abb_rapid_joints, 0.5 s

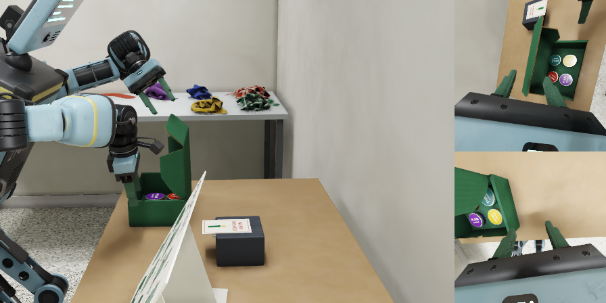R joints 140 55 -111 121 97 -67 62, 459 -205 126, 10 21 -97, 4 -98 -21, 60. L joints 131 35 -75 118 77 -77 -12, 509 45 307, 54 -39 -75, -81 2 -59, 56. Torso joints 364. Base. Camera 680 -1402 582, 1 96 -28, 100 -1 -1
T_ROB_R: MoveAbsJ [139.7,54.7,-110.8,121.3,97.4,-66.7,62.2], vmax, fine, tool0;
T_ROB_R: g_MoveTo 60.3;
T_ROB_L: MoveAbsJ [131.4,35.2,-74.9,118.5,77.1,-77.2,-12.1], vmax, fine, tool0;
T_ROB_L: g_MoveTo 55.9;
Set_torso [363.7];
Set_base [0.0,0.0,0.0];

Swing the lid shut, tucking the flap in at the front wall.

T_ROB_R: MoveAbsJ [139.8,54.5,-110.8,121.2,97.3,-67.0,62.4], vmax, fine, tool0;
T_ROB_L: MoveAbsJ [134.9,28.5,-75.5,107.9,85.6,-85.7,-12.9], vmax, fine, tool0;
Set_base [0.0,0.1,0.0];
